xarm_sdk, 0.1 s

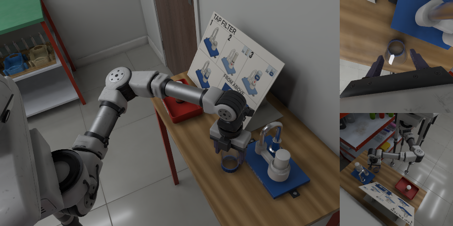R 702 -46 67, 0 0 -100, 48 -88 0, 72. Camera 394 -480 840, 21 66 -72, 89 -44 -14
arm.set_servo_cartesian([701.7, -46.4, 67.4, -180.0, 0.0, 28.7])
arm.set_gripper_position(554)

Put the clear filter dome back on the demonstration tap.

arm.set_servo_cartesian([702.0, -46.2, 40.6, -180.0, -0.2, 28.6])
